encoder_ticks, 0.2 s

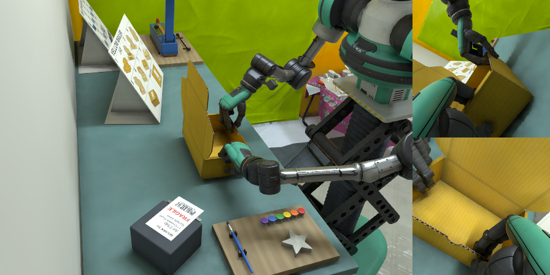R joints 20 14 -32 114 5 -87 38, 474 -53 56, -2 11 -99, 100 1 -2, 0, tips 16 39 124, 24 51 125, 7 51 125, -10 43 56, -22 42 51. L joints 48 39 -53 68 129 -60 -113, 548 109 41, 31 -52 -79, 19 85 -48, 6, tips 17 -36 123, 24 -57 124, 7 -55 125, -10 -43 56, -22 -42 51. Torso joints 284. Base. Camera 866 865 689, -26 -79 -56, -96 29 4
2280,2204,1686,3344,2102,1064,2475,0,16,39,124,24,51,125,7,51,125,-10,43,56,-22,42,51,2593,2493,1444,2823,3517,1365,760,6,17,-36,123,24,-57,124,7,-55,125,-10,-43,56,-22,-42,51,284,0,0,2048

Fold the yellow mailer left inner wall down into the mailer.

2280,2204,1686,3338,2101,1066,2475,0,19,65,112,21,44,122,4,36,116,-10,43,55,-22,42,51,2605,2515,1421,2870,3474,1404,814,0,21,-72,103,21,-42,118,4,-38,114,-10,-43,57,-21,-42,52,284,0,0,2048
